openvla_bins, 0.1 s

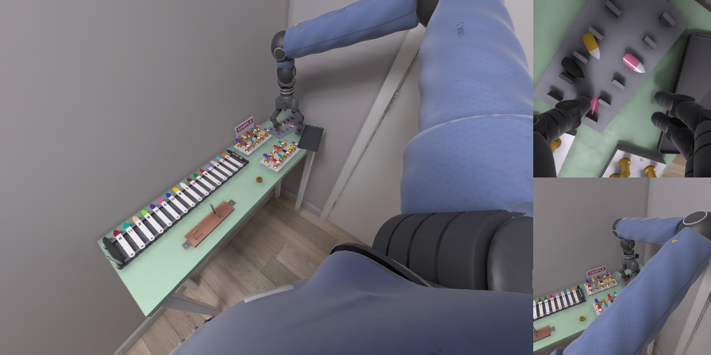R 106 -251 909, 10 66 75, 96 14 -25, 80, tips 0 -52 176, 15 51 178, -15 51 178. Base. Camera 571, 0 -64 -77

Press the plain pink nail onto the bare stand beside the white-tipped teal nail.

129 127 129 127 122 121 134 128 128 128 128 128 128 128 128 128 128 128 128
